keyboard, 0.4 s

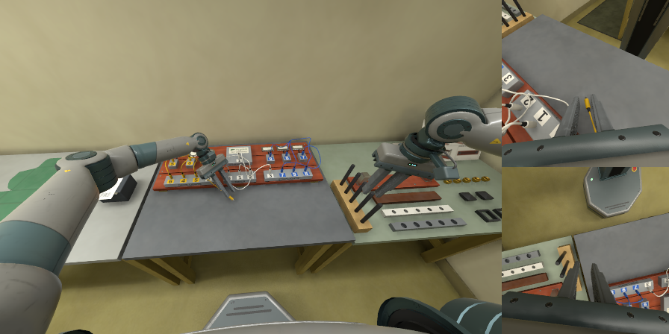R 379 430 304, -3 100 6, -95 -5 29, 26. L -98 632 441, 47 79 -39, -64 0 -77, 26. Base. Camera 682, 0 73 69, 100 0 0

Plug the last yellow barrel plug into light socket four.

R> d33 r7 s7 k2 e2 l1
